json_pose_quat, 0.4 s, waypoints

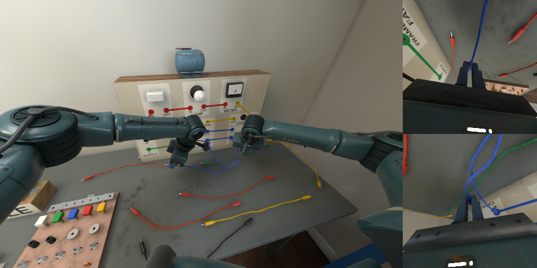R 517 -325 76, 39 -24 -89, 49 87 -2, 10. L 501 1 89, 22 40 -89, -95 29 -10, 10. Base. Head -14 35. Camera 115 -21 492, 79 -20 -57, -24 -97 0
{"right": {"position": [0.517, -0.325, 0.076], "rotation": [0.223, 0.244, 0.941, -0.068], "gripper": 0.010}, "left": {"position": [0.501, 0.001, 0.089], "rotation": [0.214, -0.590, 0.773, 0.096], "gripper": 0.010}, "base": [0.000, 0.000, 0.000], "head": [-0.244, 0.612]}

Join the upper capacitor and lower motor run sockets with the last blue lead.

{"right": {"position": [0.539, -0.335, 0.099], "rotation": [0.225, 0.149, 0.960, -0.073], "gripper": 0.000}, "left": {"position": [0.516, -0.040, 0.119], "rotation": [0.267, -0.430, 0.862, -0.043], "gripper": 0.000}, "head": [-0.246, 0.611]}
